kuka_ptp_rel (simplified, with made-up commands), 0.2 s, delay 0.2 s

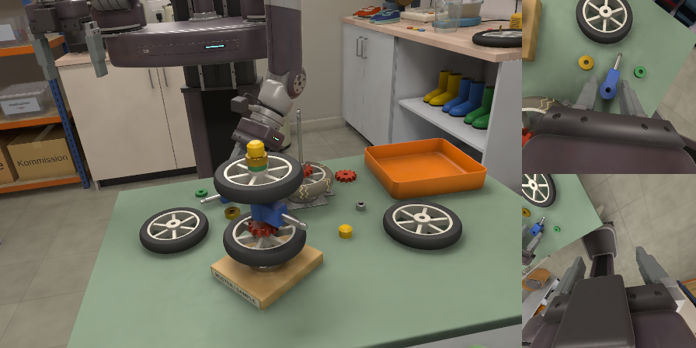R joints -6 6 17 123 0 33 7, 349 -156 261, 0 0 -100, 0 -100 0, 94. L joints 13 30 70 88 130 45 -10, 386 138 35, 46 -45 -77, -71 -71 -1, 40. Torso joints 779. Camera 1057 308 394, -88 -16 -45, -13 99 -9

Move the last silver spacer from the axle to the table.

L: PTP_REL {A1 0.51, A2 -3.56, A3 -0.57, A4 3.40, A5 -1.04, A6 -0.50, A7 0.74}
